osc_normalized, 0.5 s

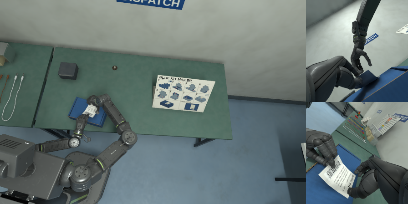R 513 -37 934, 0 0 -100, 16 99 0, 40, tips 13 13 105, 18 66 106, 3 66 105, -11 66 102, -23 68 92. L 440 -23 911, 88 -3 -47, -47 -7 -88, 0, tips 13 -34 104, 14 -43 105, 5 -38 54, -8 -35 48, -18 -35 44. Base. Camera 139 -413 2227, 38 -1 -93, 26 -96 12

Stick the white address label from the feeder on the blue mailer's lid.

[-0.008, 0.034, -0.228, 0.000, 0.000, 0.000, 0.03, 0.000, 0.000, 0.000, 0.000, 0.000, 0.000, 0.000, 0.000, 0.000, 0.000, 0.000, 0.000, 0.000, 0.000, 0.000, -0.016, 0.003, -0.031, 0.020, 0.114, -0.007, 1.00, 0.000, 0.000, 0.000, 0.000, 0.000, 0.000, 0.000, 0.000, 0.000, 0.000, 0.000, 0.000, 0.000, 0.000, 0.000, 0.000, 0.000, 0.000]
